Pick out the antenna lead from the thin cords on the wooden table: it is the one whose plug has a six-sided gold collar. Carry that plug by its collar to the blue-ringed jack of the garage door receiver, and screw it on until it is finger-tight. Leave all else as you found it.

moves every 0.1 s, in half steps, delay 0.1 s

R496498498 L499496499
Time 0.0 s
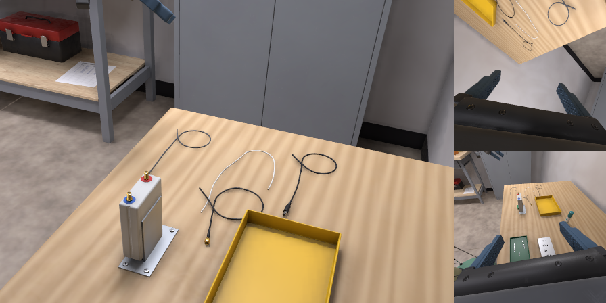C534 R444564285541546579591479465110e354614167 L477574475579558483495535594110e319553537

L502502485494500503500
L510510461484498507496
R499498499 L522524433471498513500
L532534408460496521486
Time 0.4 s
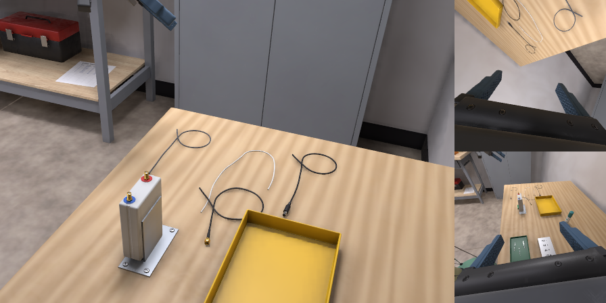C534 R443564285541546579591479465110e353613167 L478575471578559480494540592106e322554537

L538542391452494528500
L537544387451494532485
L535546388452492537500
L532546391455490539486
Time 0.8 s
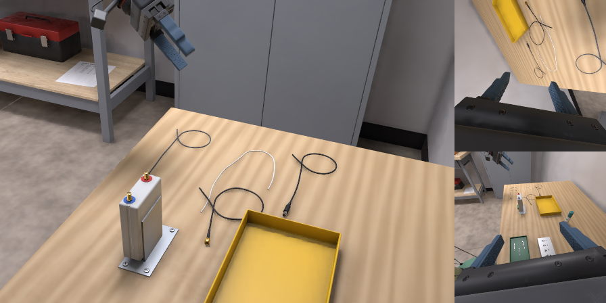C534 R444564285541546579591479465110e354613167 L487585447566564460478567571077e344562539

L529548391456490544500
L526550396457490548484
L523546405463490548500
L521546412468488551485
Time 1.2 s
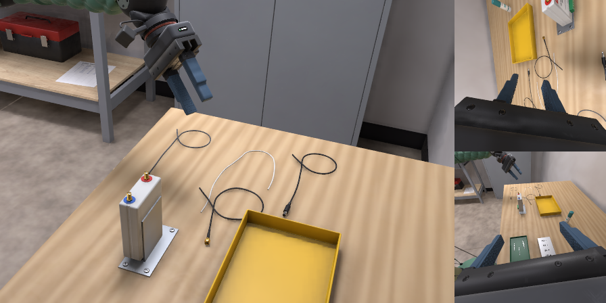C534 R444564285541546579591479465110e353613167 L494596425547567443449573545047e369577536

L517548416473486556500
L514550421475486556490e601564453
L511548430480486557500
L508546435484486559500
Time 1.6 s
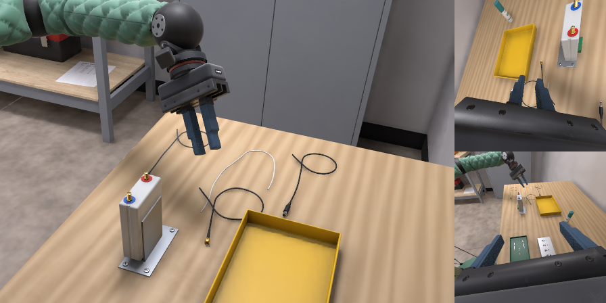C534 R444564285541546579591479465110e353613167 L499608408526570433419554525022e389591529

L505550441489486562500
L502548449494484561500
L500546456500486552500
L498542466502490537500
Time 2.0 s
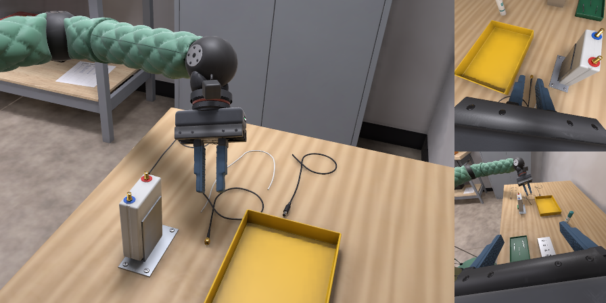C534 R444564285541546579591479465110e353613166 L500618397502571429402515512022e405601519

L497536473501494524500
L498528483
L498518489
hold
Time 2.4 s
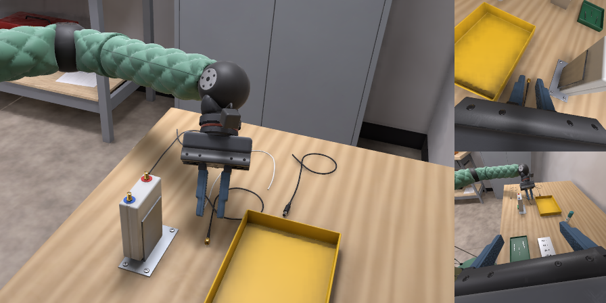C534 R443564285541546579591479465110e353613166 L500626392494571429400500508022e410606514

hold
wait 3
L496496498
L496494498
hold
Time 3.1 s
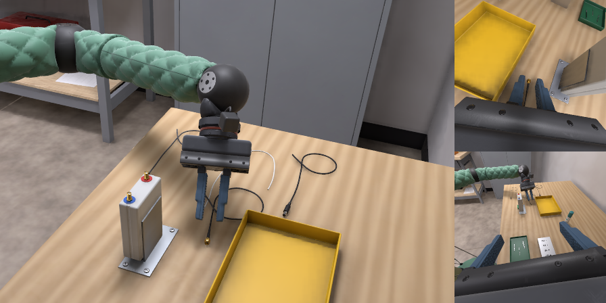C534 R443564285541546579591479465110e353613167 L500627391494571429400500508022e411606514

hold
hold
L495514491
L495530483
L495534480
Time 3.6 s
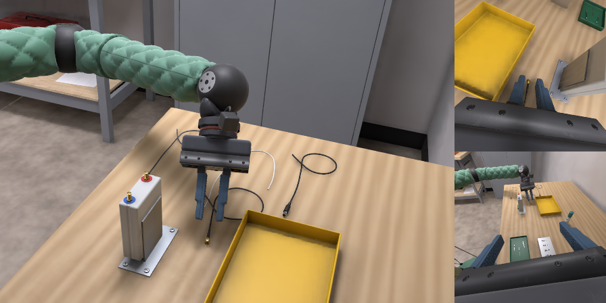C534 R443564285541546579591479465110e354613167 L500627391494571429400500508022e410607514

L498526483
L498518489
L496510493e510504490
hold
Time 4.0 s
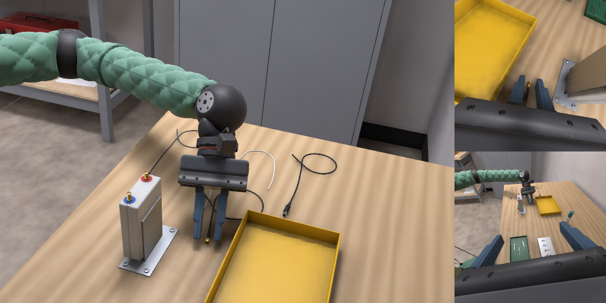C534 R444564285541546579591479465110e354613167 L499634387494571429400500509022e411610513

hold
L499498499
L499498499500500500479
hold
hold
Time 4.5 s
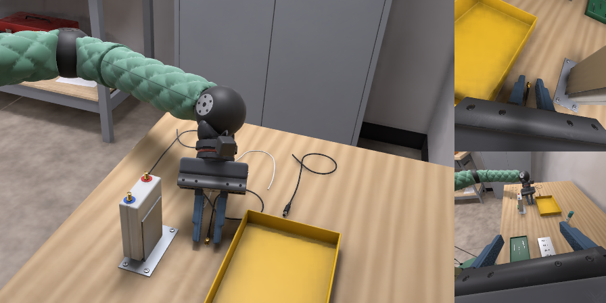C534 R443564285541546579591479465110e353613166 L499635387494571429400500509022e411609513

hold
hold
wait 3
L497476500
L497452500501498501500
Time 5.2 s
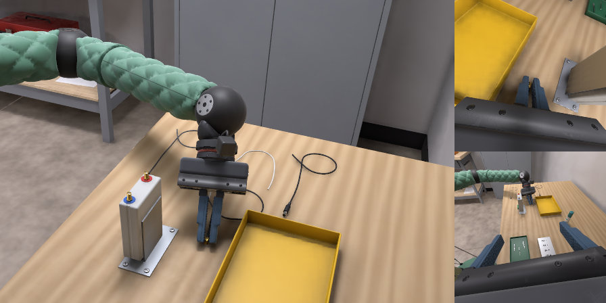C534 R443564285541546579591479465110e353613167 L499635387494570429400500509008e412609513

L499424499502488511500
L499408499503474524500
L497410497503460535500
L493424498503450544500
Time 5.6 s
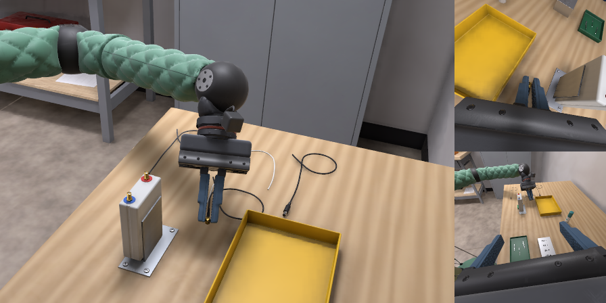C534 R443564285541546579591479465110e353613166 L499621387494571430400491499008e413605512

L490436498503444550500e509474497
L485444498504444551500e506474500
L480452496503444550500e501476504
L479460498501446548500
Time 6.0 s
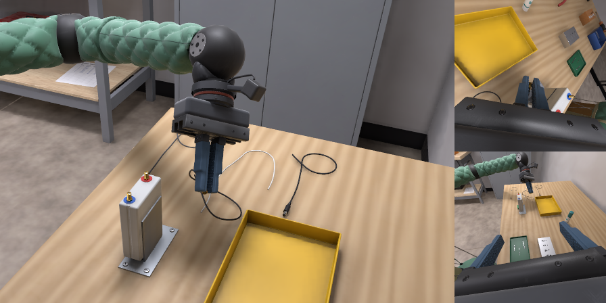C534 R443564285541546579591479465110e353613167 L498608387497571430417459462008e413599513

L479462498500446550500
L476466498500446550500
L473474498500446550500
L470476498500444550500
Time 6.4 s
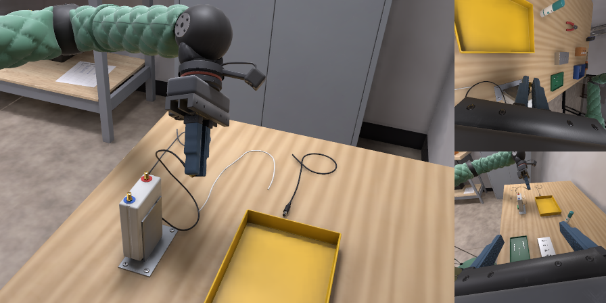C534 R443564285541546579591479465110e354614167 L493601387500571429457436436008e411595515

L470480498498446548500
L470482498500444550500
L469486496498446551500
L468488497497446549500e487486509
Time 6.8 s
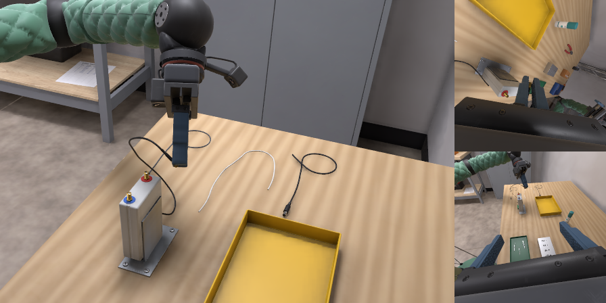C534 R443564285541546579591479465110e354614167 L488597386503571430510430430008e408592518

L468490497497444549500e484484512
L468490497497444549500
L466496496497446549500
L468498497497446549500
